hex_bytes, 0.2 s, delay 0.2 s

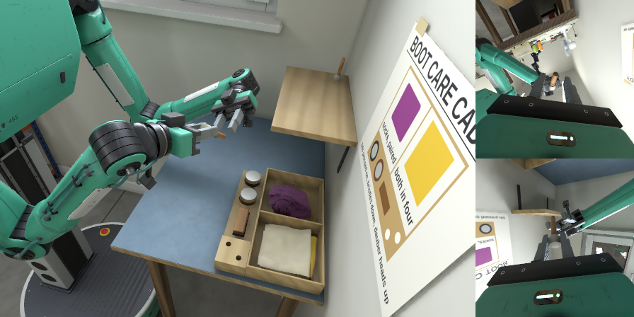R -42 367 503, 64 28 71, -76 19 62, 22. L -6 401 553, -26 10 -96, 82 -51 -27, 38. Base. Camera 731, 5 66 75, 100 -7 0

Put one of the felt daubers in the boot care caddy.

800800800800800800FFF7FC7F87F6800800800A69800800800
